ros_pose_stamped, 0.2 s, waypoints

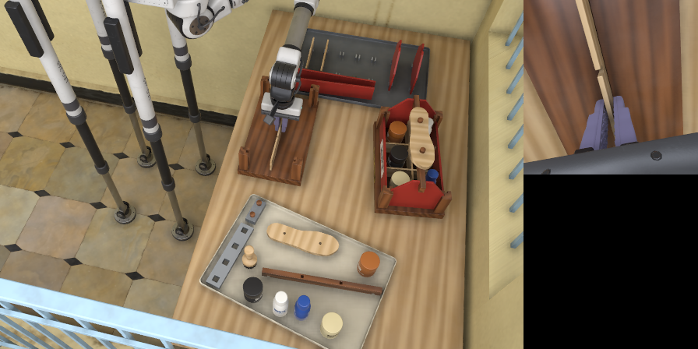R 527 -120 56, 0 0 -100, -100 0 0, 9. Base. Camera 678 -1031 1279, -12 51 -85, 97 22 0
pose: {position: {x: 0.5267, y: -0.1204, z: 0.0560}, orientation: {x: 0.706, y: -0.709, z: -0.002, w: 0.000}}
gripper: {position: 0.0093}
base: {forward: 0.0000, left: 0.0000, turn_left: 0.000}

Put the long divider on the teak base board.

pose: {position: {x: 0.5268, y: -0.1205, z: 0.0552}, orientation: {x: 0.705, y: -0.709, z: -0.002, w: 0.001}}
gripper: {position: 0.0142}
